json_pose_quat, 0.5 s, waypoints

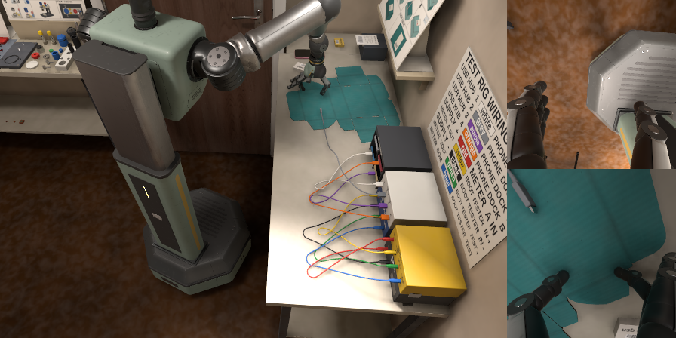R 562 -363 836, 0 0 -100, -10 99 0, 66, tips 0 -43 141, 23 101 130, 0 41 142, -23 101 130. L 98 255 470, 0 0 -100, 0 -100 0, 126, tips 0 76 145, 23 -74 147, 0 -74 147, -23 -74 147. Base. Camera -669 -722 1891, 54 29 -79, 45 -89 -2
{"right": {"position": [0.562, -0.363, 0.836], "rotation": [0.000, -0.050, 0.999, -0.001], "gripper": 0.066, "thumb": [0.000, -0.043, 0.141], "index": [0.023, 0.101, 0.130], "middle": [0.000, 0.041, 0.142], "ring": [-0.023, 0.101, 0.130]}, "left": {"position": [0.098, 0.255, 0.470], "rotation": [0.002, -1.000, -0.001, 0.002], "gripper": 0.126, "thumb": [0.000, 0.076, 0.145], "index": [0.023, -0.074, 0.147], "middle": [0.000, -0.074, 0.147], "ring": [-0.023, -0.074, 0.147]}, "base": [0.000, 0.000, 0.000]}

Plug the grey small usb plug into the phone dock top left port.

{"right": {"position": [0.566, -0.365, 0.835], "rotation": [0.000, -0.043, 0.999, 0.001], "index": [0.023, 0.103, 0.129], "middle": [0.000, 0.041, 0.143], "ring": [-0.023, 0.103, 0.129]}, "left": {"rotation": [0.002, -1.000, -0.001, 0.001]}}
